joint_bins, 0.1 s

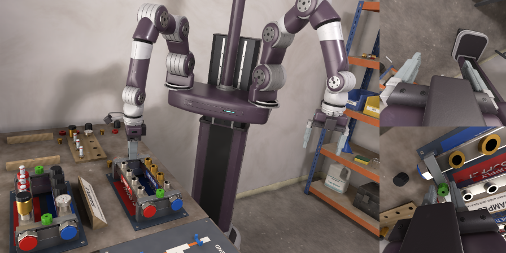R joints 5 27 40 100 0 14 -133, 388 -220 94, 0 0 -100, 80 60 0, 33. L joints 52 1 35 113 0 31 -52, 242 417 226, 0 0 -100, 0 -100 0, 94. Torso joints 776. Base. Camera 1235 276 600, -88 -30 -36, -35 93 10

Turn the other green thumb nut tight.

128 128 128 128 129 129 112 88 128 128 128 128 128 128 128 255 128 128 128 128
